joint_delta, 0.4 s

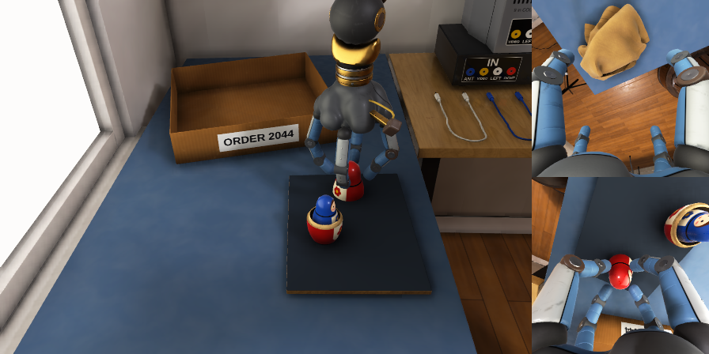R joints 77 97 -129 115 79 -52 74, 487 -500 66, 0 0 -100, 82 -57 -1, 53, tips 0 -36 179, 36 0 179, 0 37 178, -37 0 179. L joints -29 72 78 93 107 103 -150, 715 402 252, 0 0 -100, 0 -100 0, 195, tips 0 110 179, 110 0 179, 0 -110 179, -110 0 179. Torso joints 406. Camera 780 144 571, -16 -79 -59, -97 25 -6

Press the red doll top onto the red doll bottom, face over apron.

R511473510493479481498499t500500500i500500500m500500500r500500500 L500498502499502498501500 T503
